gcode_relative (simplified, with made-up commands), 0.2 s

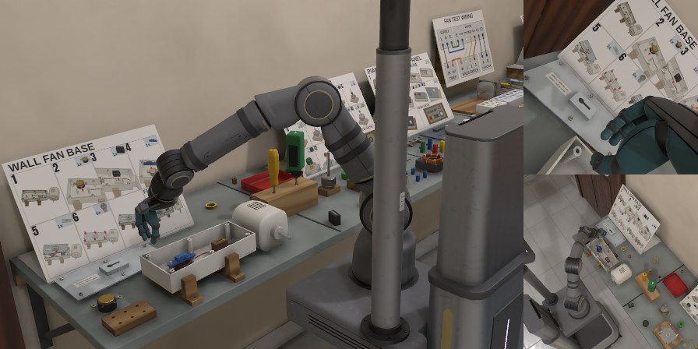R 456 327 116, 1 2 -100, 100 0 1, 19, tips 14 25 103, 17 54 105, 4 59 105. Base. Camera -585 907 703, 70 -62 -36, -68 -73 -5

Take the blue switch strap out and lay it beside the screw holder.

G91 G1 X-22.3 Y-19.7 Z0.2 A-0.3 B-0.2 C-0.4 S20.0
M100 (thumb) -0.5 0.2 0.6
M100 (index) -0.5 1.3 -0.1
M100 (middle) 0.5 0.0 0.5
